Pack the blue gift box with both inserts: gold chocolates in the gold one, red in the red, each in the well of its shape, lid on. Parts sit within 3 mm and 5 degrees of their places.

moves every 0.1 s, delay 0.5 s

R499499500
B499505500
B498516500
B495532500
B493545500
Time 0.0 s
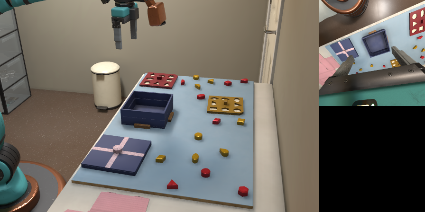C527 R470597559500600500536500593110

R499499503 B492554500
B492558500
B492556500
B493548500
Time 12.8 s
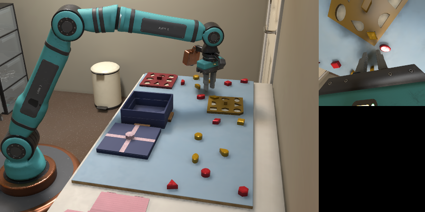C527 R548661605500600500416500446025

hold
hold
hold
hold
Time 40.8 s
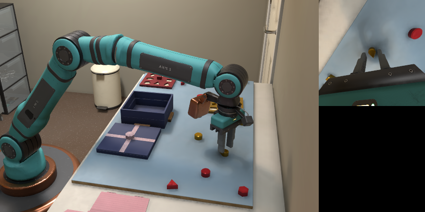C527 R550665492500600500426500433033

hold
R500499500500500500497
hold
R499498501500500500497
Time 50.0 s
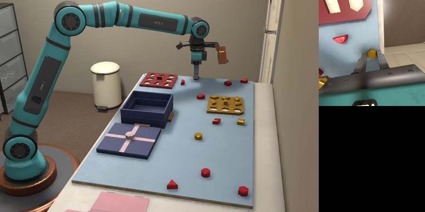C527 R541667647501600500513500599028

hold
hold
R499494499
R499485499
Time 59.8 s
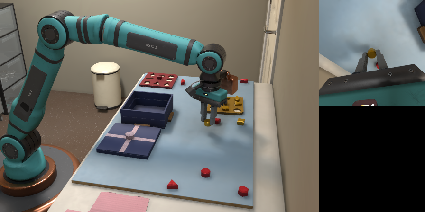C527 R546659533500600500420500559026

R540499545501480500500
R532499535501485500500
R521499523501490500500
R510498512
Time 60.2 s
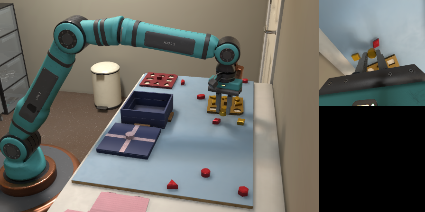C527 R560659549500600499408500539026

R503498505500498499500
hold
hold
hold
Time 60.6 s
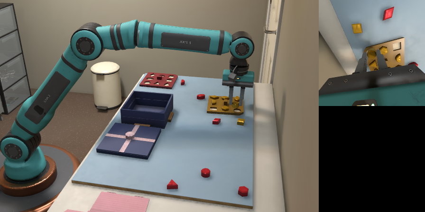C527 R572659562500600500402500520026

hold
hold
R499498498
hold
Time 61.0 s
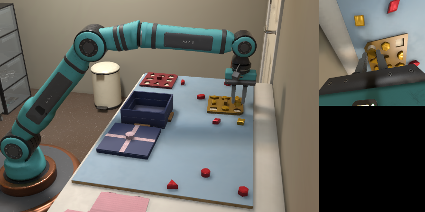C527 R573659563500600500402500518026

hold
R498498499
hold
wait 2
R499506500
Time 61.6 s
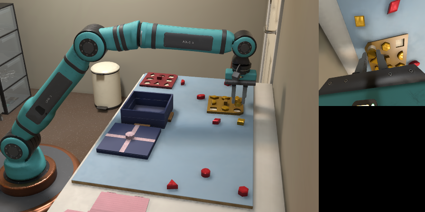C527 R573659563500600500402500518026

R499514500
R499518500
R499515500
R499510500
R499505500
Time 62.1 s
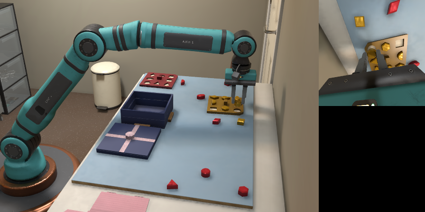C527 R573660563500600500402500518026

R499502499
R499500499500500500507
hold
hold
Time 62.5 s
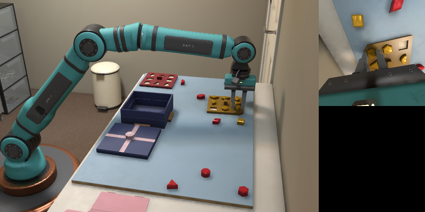C527 R573665563500600500402500518026

hold
hold
R499494500
R499489500
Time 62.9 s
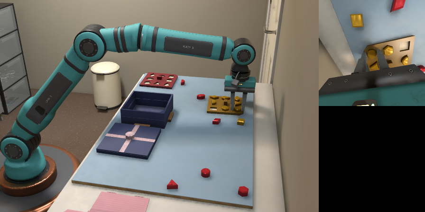C527 R573666563500600500402500518033

R499485499
R498484498
R498488491500502500500
R498493482500504500500
R498497468500507500500
R498498457500510500500
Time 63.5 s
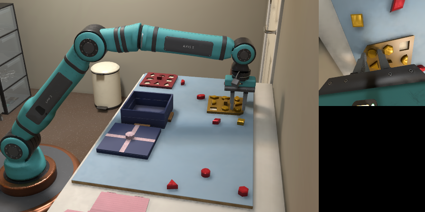C527 R573665563500600500402500518033

R497498452500511500500
R497498455500511500500
R497499467500508500500
R498499480500505500500
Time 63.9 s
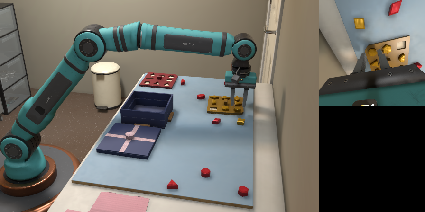C527 R573661559500600500402500521033

R499499490
R499498496
hold
hold
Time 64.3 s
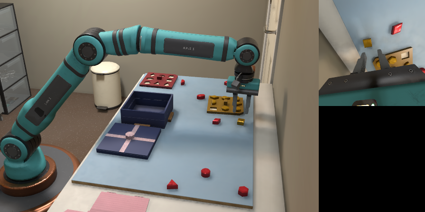C527 R573661543500600500406500533033

hold
hold
R499504500
R498509500
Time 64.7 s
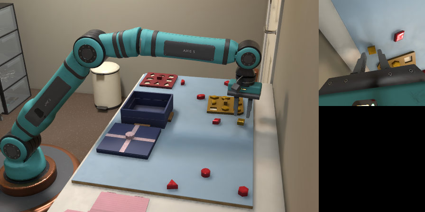C527 R573661541500600500406500535033

R498513500
R499513500
R499509500
R499506500
hold
R499500499
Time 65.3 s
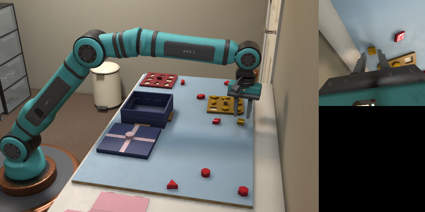C527 R572664541500600500406500535033

hold
R499499499500500500497
hold
R499498500500500499497
